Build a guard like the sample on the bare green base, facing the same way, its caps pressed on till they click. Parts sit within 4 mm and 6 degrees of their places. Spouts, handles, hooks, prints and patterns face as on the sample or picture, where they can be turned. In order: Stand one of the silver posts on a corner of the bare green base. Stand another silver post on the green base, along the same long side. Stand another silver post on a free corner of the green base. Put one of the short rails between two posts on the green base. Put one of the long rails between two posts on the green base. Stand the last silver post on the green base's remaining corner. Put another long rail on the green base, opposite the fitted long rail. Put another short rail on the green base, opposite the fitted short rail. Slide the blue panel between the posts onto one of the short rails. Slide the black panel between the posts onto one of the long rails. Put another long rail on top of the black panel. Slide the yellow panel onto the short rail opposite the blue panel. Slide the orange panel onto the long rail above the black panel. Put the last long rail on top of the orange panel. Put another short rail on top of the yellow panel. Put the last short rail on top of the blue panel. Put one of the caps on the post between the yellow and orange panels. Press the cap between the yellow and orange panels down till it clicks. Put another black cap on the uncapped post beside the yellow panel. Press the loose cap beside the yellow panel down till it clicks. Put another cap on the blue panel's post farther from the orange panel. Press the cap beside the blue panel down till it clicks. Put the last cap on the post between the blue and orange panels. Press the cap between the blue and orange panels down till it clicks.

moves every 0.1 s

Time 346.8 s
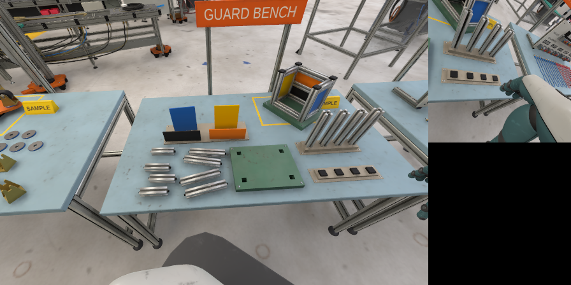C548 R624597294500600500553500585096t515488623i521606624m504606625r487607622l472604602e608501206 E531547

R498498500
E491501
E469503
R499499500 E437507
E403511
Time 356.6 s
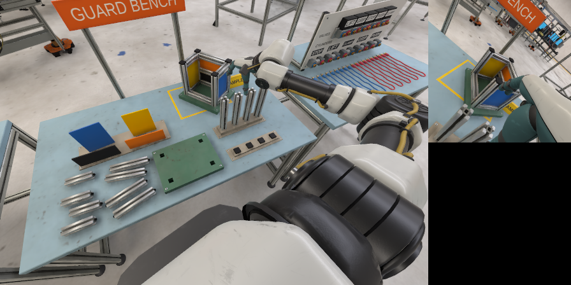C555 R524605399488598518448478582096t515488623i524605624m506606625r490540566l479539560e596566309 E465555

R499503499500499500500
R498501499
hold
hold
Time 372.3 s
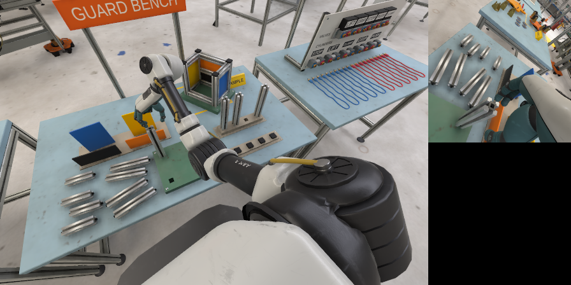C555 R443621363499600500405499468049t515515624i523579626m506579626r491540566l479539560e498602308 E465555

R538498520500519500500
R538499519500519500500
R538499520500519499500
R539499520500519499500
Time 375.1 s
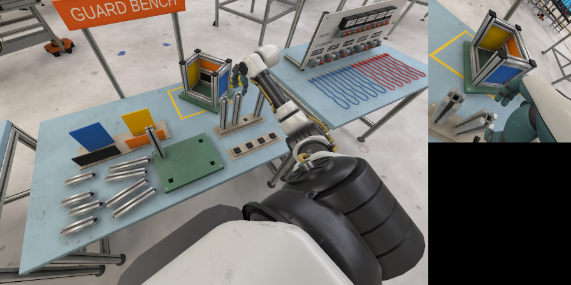C555 R529622410500600500458500591049t515515624i523579626m506579626r491540566l479539560e566596316 E465555

R499519498
R499525499
R499528499
R499527499
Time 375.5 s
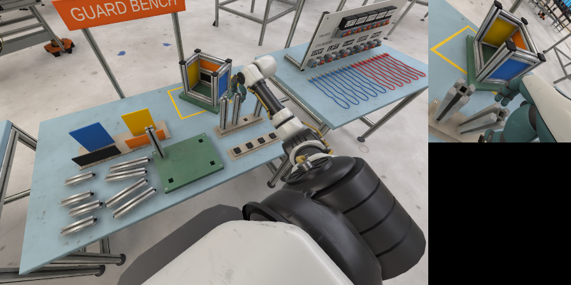C555 R529633410500600500458500591049t515515624i523579626m506579626r491540566l479539560e564600314 E465555

R499520498
R499513498
R500505499
hold
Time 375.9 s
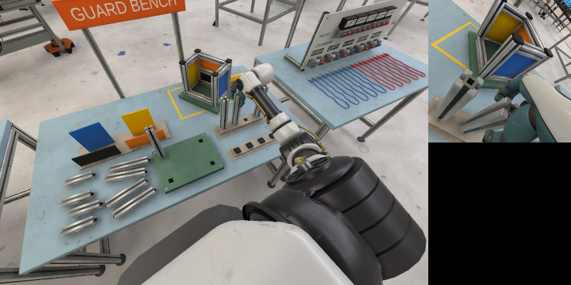C555 R529639410500600500458500591049t515515624i523579626m506579626r491540566l479539560e562602312 E465555

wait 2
Rt500505500i500495500m500494500
hold
Rt500505500i500494500m500494500
Rt500504500i500494500m500494500
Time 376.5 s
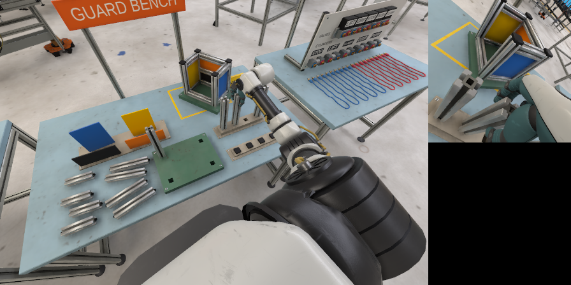C555 R529638410500600500458500591039t515520624i523574626m506573626r491540566l479539560e562602312 E465555

Rt500504500i500494500m500494500
Rt500504500i500494500m500494500
Rt499504500i500493500m500494500
Rt499505500i500493500m500499500
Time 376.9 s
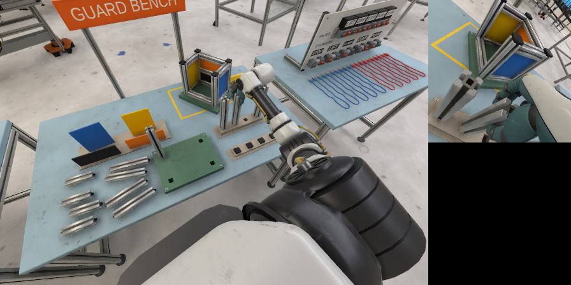C555 R529638410500600500458500591027t515524625i524566626m506566626r491540566l479539560e562602312 E465555

Rt499500500i500496500
Rt501508498i500496498m500496498l500500499
Rt502515496i499493497m500492497r500500497l500500498
Rt503521494i499491496m499490496l501500497
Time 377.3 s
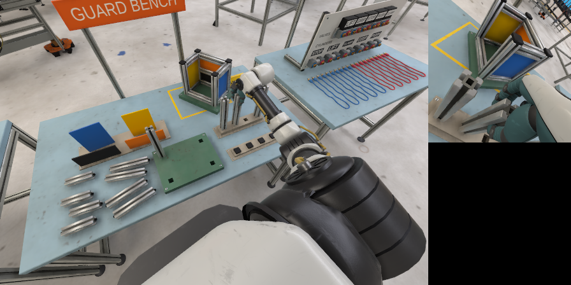C555 R529638410500600500458500591025t515525624i524564625m507565625r491540565l479539559e562602312 E465555

Rt502519495
Ri498490497m499490496r500500497l501501497
Rm500490497
Rr499500497l500500498
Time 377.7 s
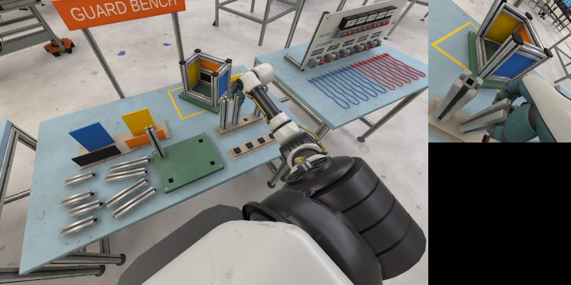C555 R529638410500600500458500591024t515526624i523564625m506564625r491540561l479540555e562602312 E465555

Rt502519495m500491497r499500497l500500498
hold
R500495498r500501498l500501498
R500491498
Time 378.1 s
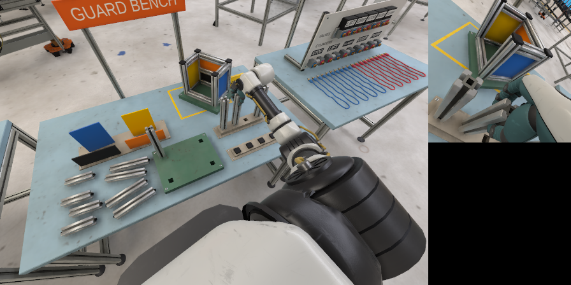C555 R529638410500600500458500591024t515525624i523564625m506564625r490540558l479540553e562602312 E465555

R499484498
R499475498r500501499l500501499
R499473493
R499479484
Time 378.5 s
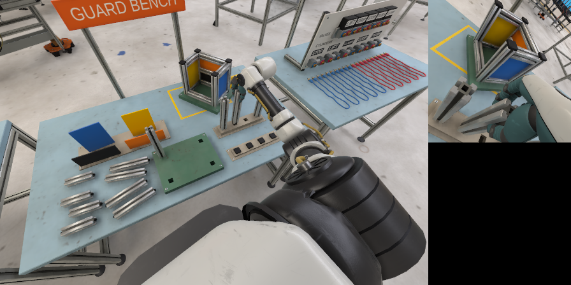C555 R529632409500600500458500591023t515526624i523564625m506564625r490541557l478541552e565600313 E465555

R497488472r500501499
R496492461
R489494454
R479494451
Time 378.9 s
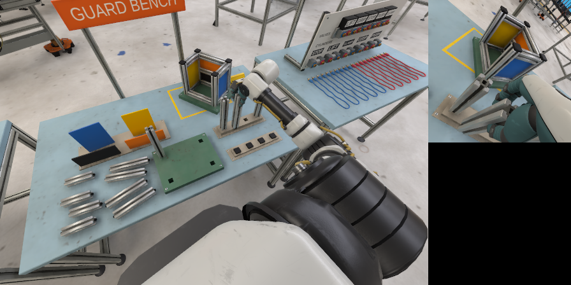C555 R527629395500600500458500591023t516526624i523564625m506564625r490542556l478541551e578597306 E465555

R467494458
R456494469
R449494481500500500500
R445494490
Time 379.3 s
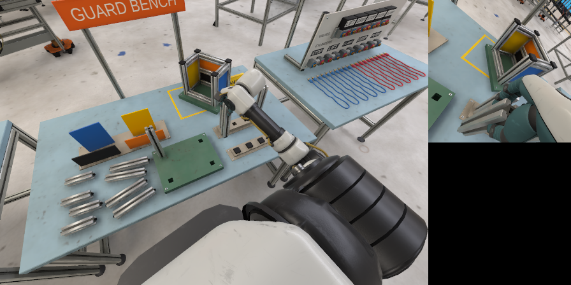C555 R511627382500600500458499591023t516526624i523564625m506564626r490542556l478541551e565610300 E465555

R445494495
R446494497
R453495497
R462495497
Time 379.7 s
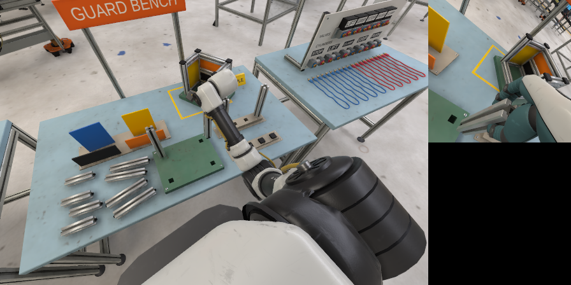C555 R490626381500600500458500591023t516526624i523564625m506564626r490542556l478541551e532618298 E465555

R474499498
R485505498t500519494r499501499
R493510498
R498510498
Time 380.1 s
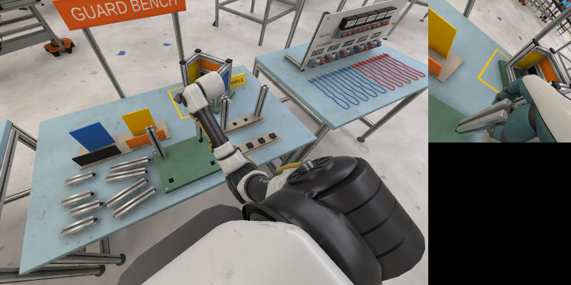C555 R483629381500600500458500591023t515526624i523564625m506564626r490543556l478541551e523619296 E465555

R499506499
R500501499
hold
hold
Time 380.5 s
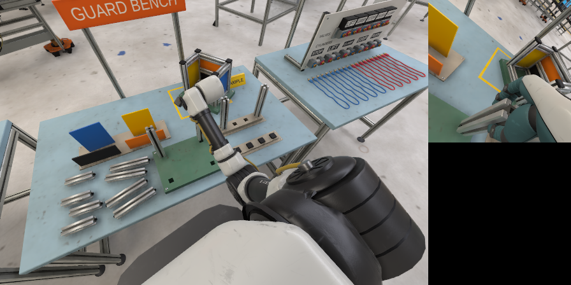C555 R483631381500600500458500591023t515526624i523564625m506564626r490543556l478542551e523619295 E465555

hold
R500500499
R500503501
R500507501
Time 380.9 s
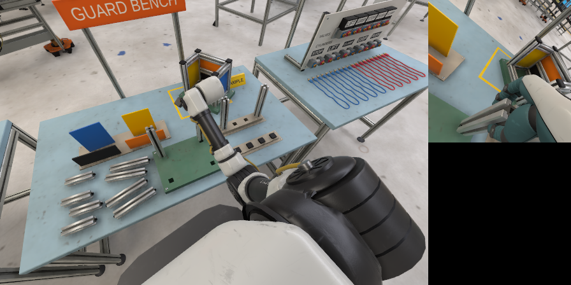C555 R483632381500600500458500591023t515526624i523564625m506564626r490543556l478542551e523619295 E465555

R499507499
R499508497501500499500
R499510496
R499513496500500499500
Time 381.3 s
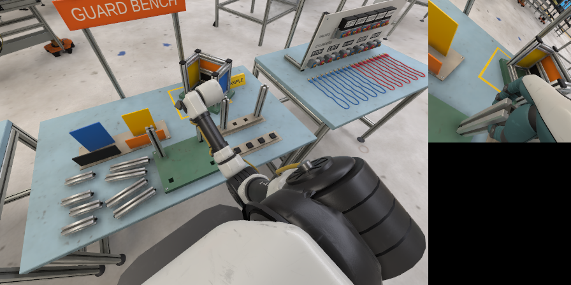C555 R482634382500600502458498591023t514526624i523564625m506564625r490543556l478542551e523620295 E465555

R499515497
R499514498499500499500t503518495i500492498m499491496
hold
Rt503518496i499491498
